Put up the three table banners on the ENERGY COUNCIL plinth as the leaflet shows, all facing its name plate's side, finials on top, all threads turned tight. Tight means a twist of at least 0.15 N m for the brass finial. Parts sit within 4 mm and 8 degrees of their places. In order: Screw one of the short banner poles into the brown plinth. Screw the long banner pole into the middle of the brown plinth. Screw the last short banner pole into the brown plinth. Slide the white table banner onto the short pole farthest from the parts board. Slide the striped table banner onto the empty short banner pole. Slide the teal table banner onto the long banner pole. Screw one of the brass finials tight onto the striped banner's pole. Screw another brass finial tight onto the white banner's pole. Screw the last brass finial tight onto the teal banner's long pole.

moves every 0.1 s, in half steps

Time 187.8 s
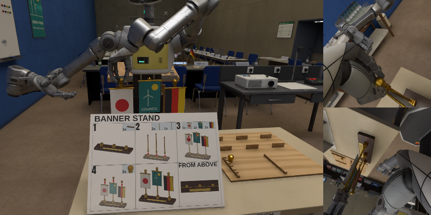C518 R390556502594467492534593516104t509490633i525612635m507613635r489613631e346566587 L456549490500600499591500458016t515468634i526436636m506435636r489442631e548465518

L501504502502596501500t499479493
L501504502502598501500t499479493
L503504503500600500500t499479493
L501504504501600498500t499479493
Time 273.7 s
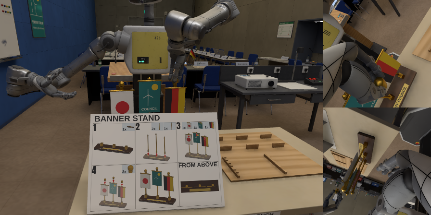C518 R390556502594467492534593516104t509490633i525612635m507613635r489613631e346566587 L515544482485599493483490402016t516467634i525435636m507435635r489442631e571474520

L446468531513442499500t502478493e496494501
L448472530511442497500t502478493e495488503
L448476530511442497500t502478493e501488504
L448480531509442496500t502478493
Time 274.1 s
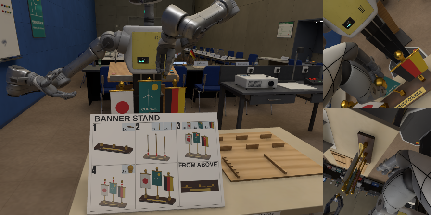C518 R390556502594467492534593516104t509490633i525612635m507613635r489613631e346566587 L503538488491599496524498403016t516467634i525435636m507435635r489442632e571470521

L450484532510440494500t502478493
L452490533508442494500t502478493
L449494534506446493500t502478493
L452498533505456495500t502478493
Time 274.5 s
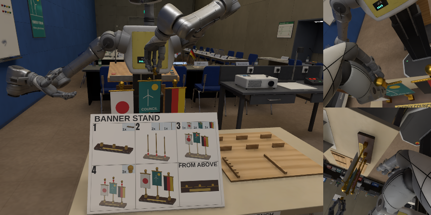C518 R390556502594467492534593516104t509490633i525612635m507613635r489613631e346566587 L493536495498600499561500421016t516467634i525435636m507435635r489442631e572466523

L461504529503470497500t502478493
L476504520502484499500t502478493
L489502511t502478493
L498500506499498502500t502481494i498513495m499505498
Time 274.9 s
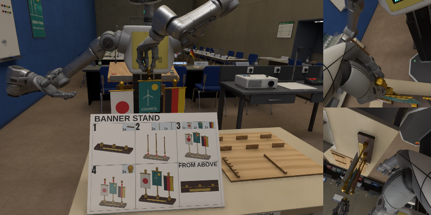C518 R390556502594467492534593516104t509490633i525612635m507613635r489613631e346566587 L486537499500600501572500430016t516467634i525435636m507435635r489442632e571465523

Lt501484495i499512496m499504498
Lt501484495
L504500499t501484495
L505506495t501484496
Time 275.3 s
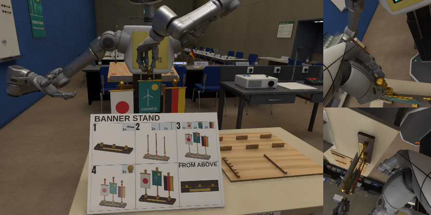C518 R390556502594467492534593516104t509490633i525612635m507613635r489613631e346566587 L487537499500600500572500431016t516467634i526436636m506435635r489442632e571465523

L505508495t501484496
L504504499498500499500t501484496
Lt501484495
Lt501484495i497512496
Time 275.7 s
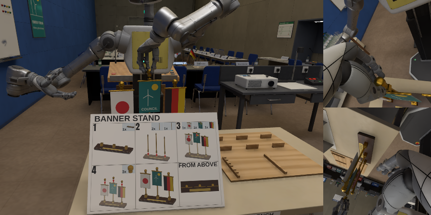C518 R390556502594467492534593516104t509490633i525612635m507613635r489613631e346566587 L487539497500600500572500431016t516467635i527436636m506435635r489442631e571465523

Lt501484495
Lt501484496
Lt501484496
L502498501t501484496
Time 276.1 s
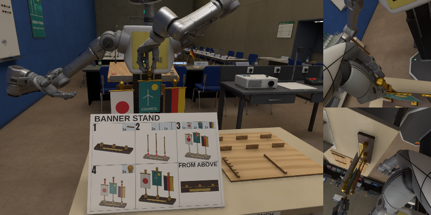C518 R390556502594467492534593516104t509490633i525612635m507613635r489613631e346566587 L487538498500600500572500431016t516467635i526435636m506435635r489442632e571465523

L500498500t501484495m501504499
L499502502t501484495
L501504504t501484495
L503506503t501484495
